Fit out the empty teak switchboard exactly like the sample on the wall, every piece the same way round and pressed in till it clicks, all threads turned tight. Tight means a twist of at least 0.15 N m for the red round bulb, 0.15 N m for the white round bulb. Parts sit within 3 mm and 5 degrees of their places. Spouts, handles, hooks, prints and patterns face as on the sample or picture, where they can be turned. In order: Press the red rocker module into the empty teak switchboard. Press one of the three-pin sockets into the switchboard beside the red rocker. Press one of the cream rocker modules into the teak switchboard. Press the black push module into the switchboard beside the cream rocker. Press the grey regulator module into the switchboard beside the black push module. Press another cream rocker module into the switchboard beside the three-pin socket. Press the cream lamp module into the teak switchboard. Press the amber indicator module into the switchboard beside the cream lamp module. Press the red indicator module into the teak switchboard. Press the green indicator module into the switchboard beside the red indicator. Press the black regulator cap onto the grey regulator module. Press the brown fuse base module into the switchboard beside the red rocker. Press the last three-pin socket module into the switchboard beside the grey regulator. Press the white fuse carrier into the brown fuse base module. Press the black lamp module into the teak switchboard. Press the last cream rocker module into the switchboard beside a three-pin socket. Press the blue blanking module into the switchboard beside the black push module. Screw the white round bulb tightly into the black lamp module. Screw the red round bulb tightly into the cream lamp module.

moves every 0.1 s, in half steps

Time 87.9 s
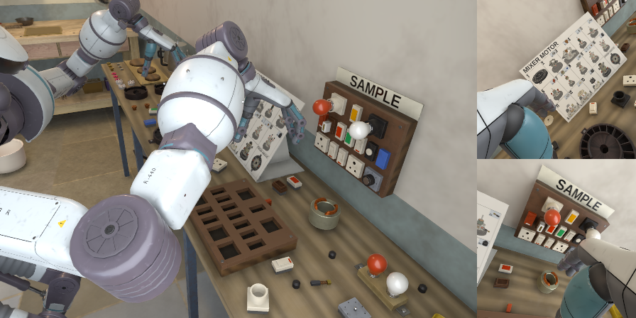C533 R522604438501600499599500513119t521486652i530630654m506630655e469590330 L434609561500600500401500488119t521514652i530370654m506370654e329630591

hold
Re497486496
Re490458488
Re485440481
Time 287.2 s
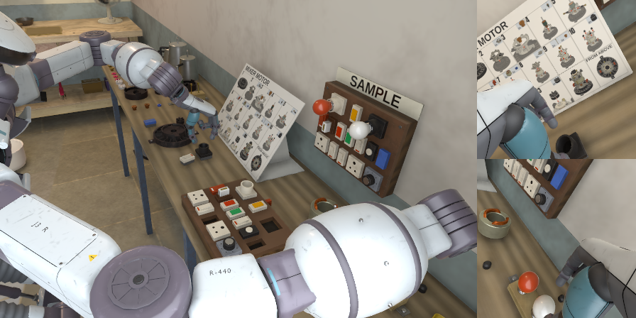C533 R595643374500600500554500584032t521521653i521594655m509554593e477599314 L474651517500600500413500451028t521475653i522408655m509446593e367596585

hold
L500500500
hold
L501506498
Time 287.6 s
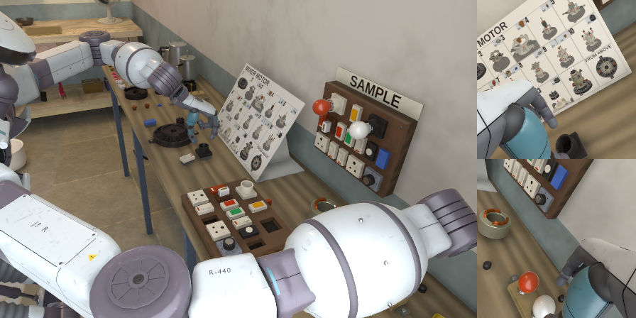C533 R594643374500600500554500584032t521521653i521594655m509554593e477599314 L474651517500600500413500452028t521475653i522408655m509446593e367596585

L500512500500498500500
L500522500
L500526500
L500530500
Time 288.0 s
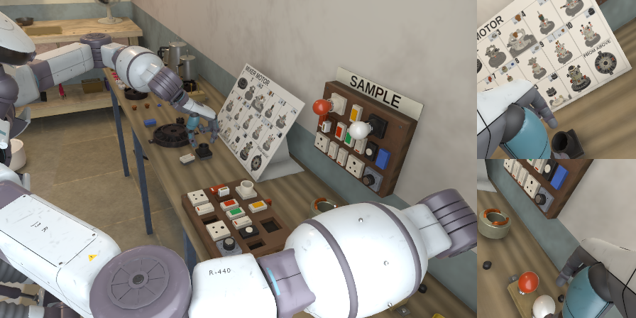C533 R594643374500600500554500584032t521521653i521594655m509554593e477599314 L474656517500600500413500451028t521475653i522408655m509446593e367599585

L500530500t500499500i500501500
L499526502t500496500i500505500e500506500
L500518500
L500508500t500496500
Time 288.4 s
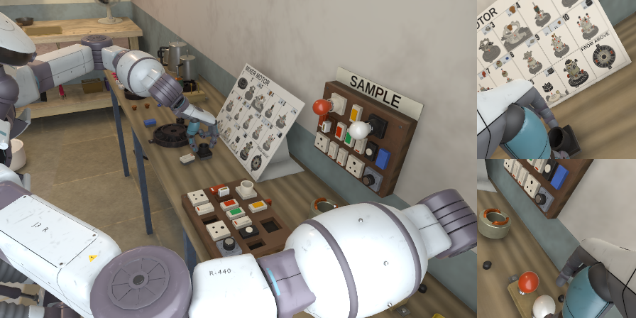C533 R595643374500600500554500584032t521521653i521594655m509554593e477599314 L474660517500600500413500451022t521472653i522412655m509446593e367600585

Lt500497500i500505500
hold
Lt500497500i500505500
L500498500t501496500i501505499
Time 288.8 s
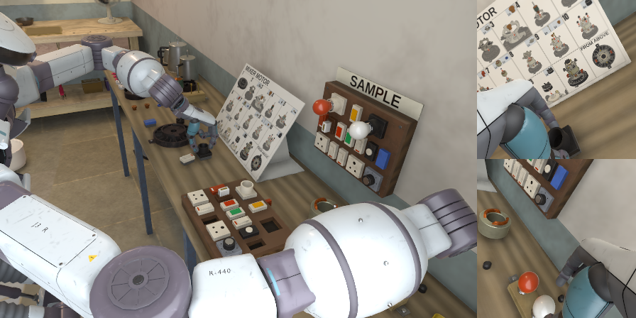C533 R594643374500600500554500584032t521521653i521594655m509554593e477599314 L474661517500600500413500451020t521470653i522415655m509446593e367601585

L500490500t501484497i502516496m500500497
L500476500t502473493i504526492m500501496
L501448498t503471491i505528491
L503422493t503470490i505529490m500500496e509462495
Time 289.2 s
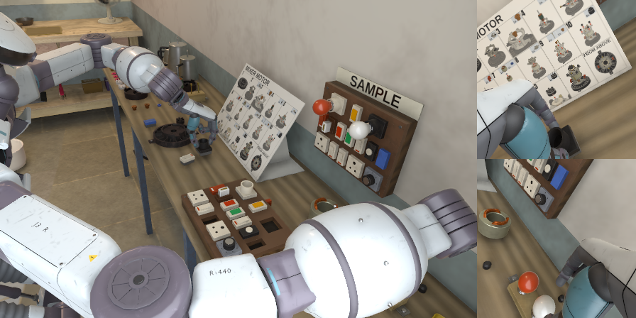C533 R595643374500600500554500584032t521521653i521594655m509554593e477599314 L474654517500600500413500451016t521468653i523417655m509447589e367599585

L512406477m500500496e528452486
L524408456t503471491i504530490m500500496e550450476
L541432427m500500496e581454461
L556460403e608468445
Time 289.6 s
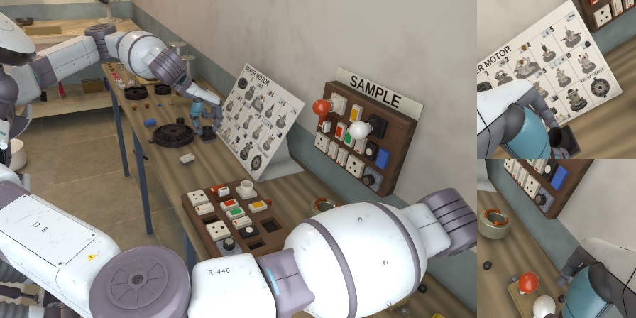C533 R594643374500600500554500584032t521521653i521594655m509554593e477599314 L480638506500600500413500451016t521468653i523417655m509446584e376589581

L566484385502502501500m500500496e622480432
L568494377e621486425
L566502376m500499497e619490415
L568500377501502498500e609492413
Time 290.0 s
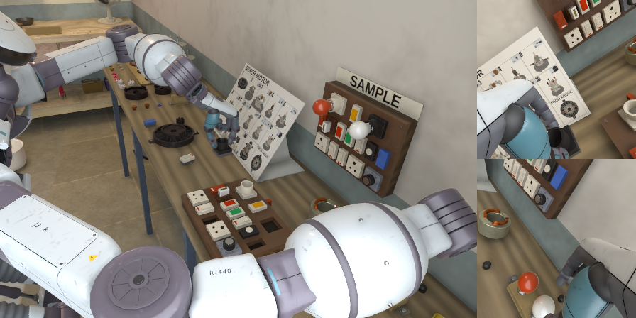C533 R595643374500600500554500584032t521521653i521594655m509554593e477599314 L494636482499600500413500452016t521468653i523417655m509446580e401586566

L567502379e603496406
L568498377m500499499e593492404
L565502378498502499500e590500396
L567500379e583500392
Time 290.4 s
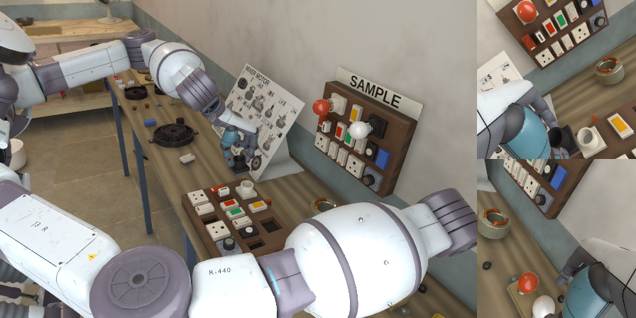C533 R594643374500600500554500584032t521521653i521594655m509554593e477598314 L507636457499600500412499453017t521468653i523417655m509444579e421584545

L569502380e576502389
L569496380499502497500e566492385
L565498382e561500383
L560502389e550500389
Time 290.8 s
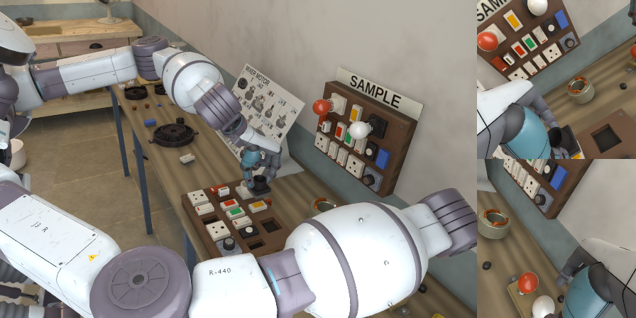C533 R594643374500600500554500584032t521521653i521594655m509554593e477599314 L521636432499600500412499453017t521468653i523417655m509444579e436584521

L550510408501502498500
L541512433
L520542465
L510558487
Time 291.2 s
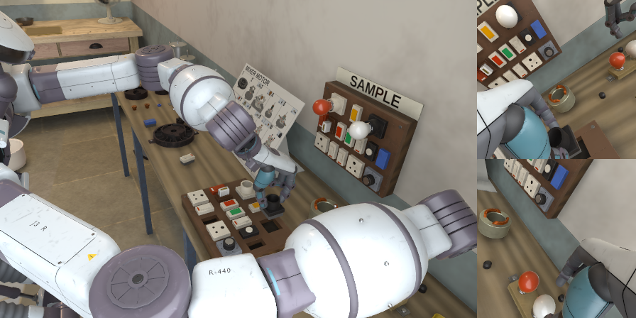C533 R594643373500600500554500584032t521521653i521594655m509554593e477598314 L528642420499600501411500454017t521468653i523417655m509444579e442586505

L504556502
L501536503e499514506
L499516502
hold
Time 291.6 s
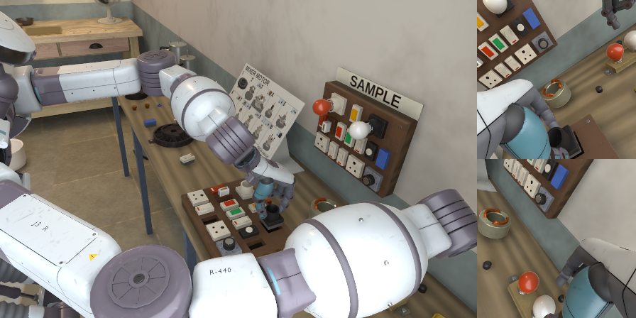C533 R595643374500600500554500584032t521521653i521594655m509554593e477598314 L528648420500600501411500454017t521468653i523417655m509444579e442591506

hold
hold
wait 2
L501504498
L503506499500502500500
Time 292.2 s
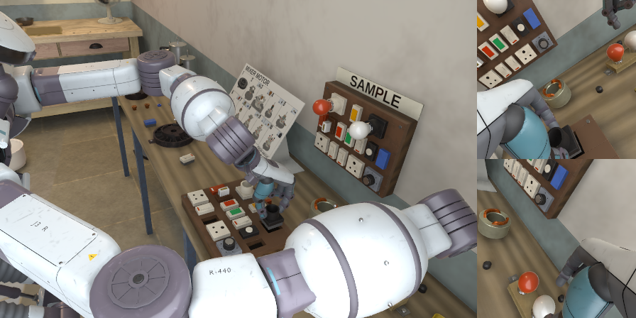C533 R595643374500600500554500584032t521521653i521594655m509554593e477598314 L528648420500600500411500454017t521468653i523417655m509444579e442591506

L503510499
L502510501
L500512500
L500514500
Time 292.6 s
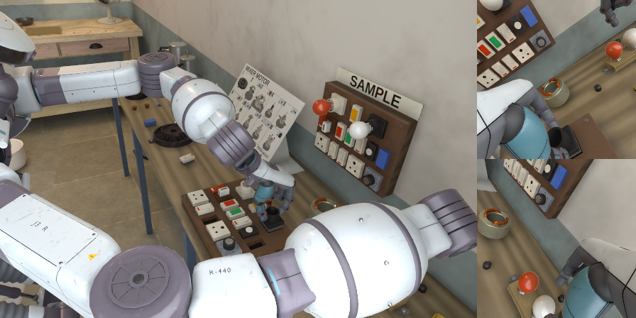C533 R595643374500600500554500584032t521521653i521594655m509554593e477598314 L528651420500600500411500455017t521468653i523417655m509444579e442592506

L500514500
L500514500
L500522500
L500530500
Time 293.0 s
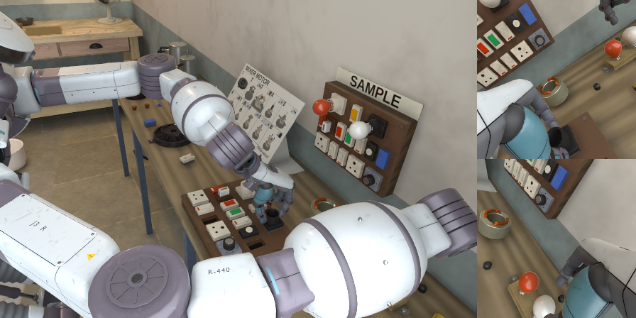C533 R594643374500600500554500584032t521521653i521594655m509554593e477598314 L528653420500600500411500455017t521468653i523417655m509444579e443594506

L502534501
L502542501
L502546501
L502540501e501532503
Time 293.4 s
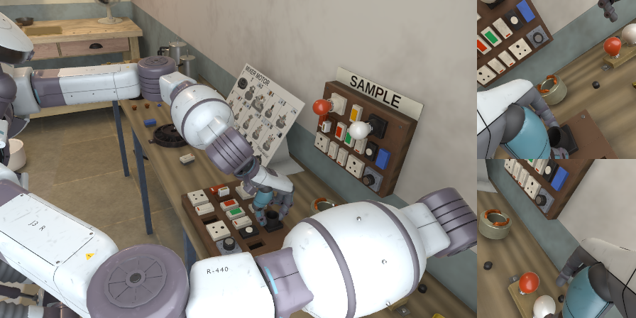C533 R594643374500600500554500584032t521521653i521594655m509554593e477598314 L528655420501600500411501455017t521468653i523417654m509444579e443595506

L501542503e500542504
Le501544503
L502528501
L502514501t502478494i503522493
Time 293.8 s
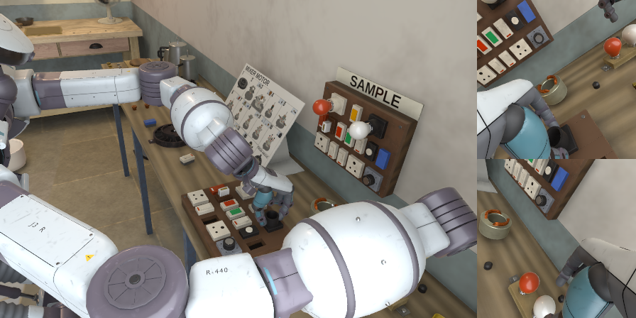C533 R594643374500600500554500584032t521521653i521594655m509554593e477599314 L528655420501600500411501455017t521468653i523417654m509444579e443599506

L502502501t501492499i501508499
L501494503t500501500i500499500
L499492502
Li500499500
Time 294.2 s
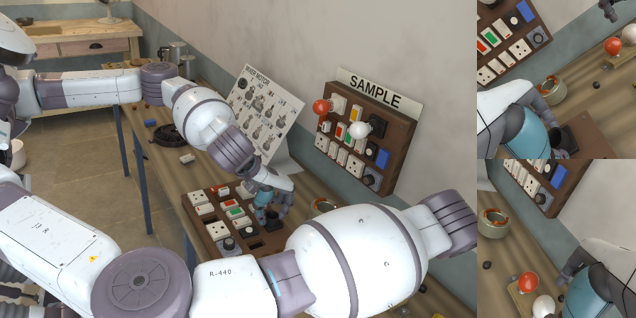C533 R595643374500600500554500584032t521521653i521594655m509554593e477599314 L528654420500600500411500455020t521471653i523415655m509444579e443599506

Lt500500499
Lt500502500i500498500
Lt500504500i499496500m500501504
Lt500504500i499495499m500501508
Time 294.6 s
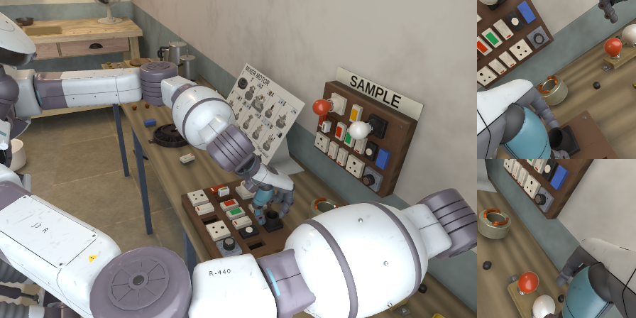C533 R594643374500600500554500584032t521521653i521594655m509554593e477599314 L528653420500600500411500455022t521472653i523414655m509444579e443599506

Lt500502501i499497500m500502509
L500496500t500501500m500500509
L500484500
L499468502500502500500t500503500i499497500m500499504
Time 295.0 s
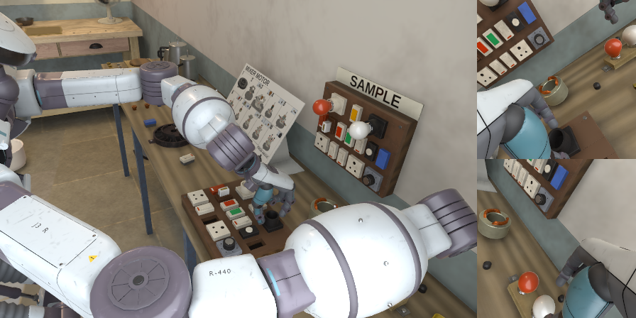C533 R595643374500600500554500584032t521521653i521594655m509554593e477599314 L528652420500600500411500455026t521474653i522410655m509446591e443598506

L495452506500506500500t500506500i499494500e493470515
L484452521502520501500
L469468541504538502500i500497500
L452492559505558502500
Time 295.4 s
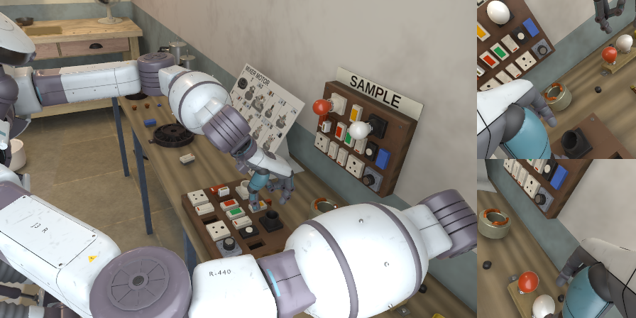C533 R594643373500600500554500584032t521521653i521594655m509554593e477599314 L525644424500600502405501468034t521480653i521404655m509445592e440594514

L440500576505572502500e438504634
L434502584508582501500e423506643
L430500589508584501500e415512637
L428500588507586499500e407520630
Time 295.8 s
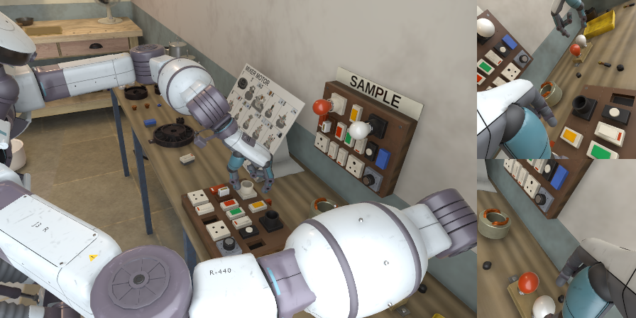C533 R595643374500600500554500584032t521521653i521594655m509554593e477599314 L514644438502600507401501514035t521480653i521404655m509445592e426595541

L428500588507586499500e403522619
L429502586505584498500e404518604
L432502584505580498500e408510588
L436500581503576497500e418514571
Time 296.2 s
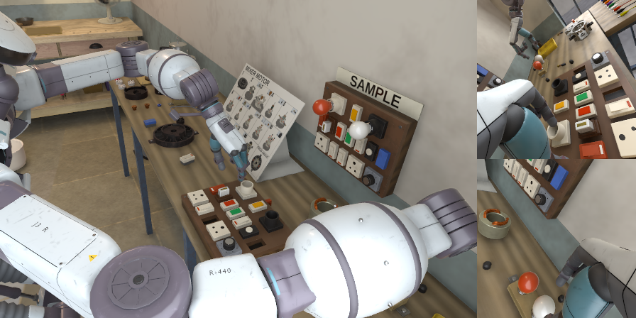C533 R595643374500600500554500584032t521521653i521594655m509554593e477599314 L498643458511599510430501571035t521480653i521404655m509445592e407597562

L436502579503576497500e426528559
L438502580503576497500e432538549
L437504582502576496500e435542543
L434504584502580496500
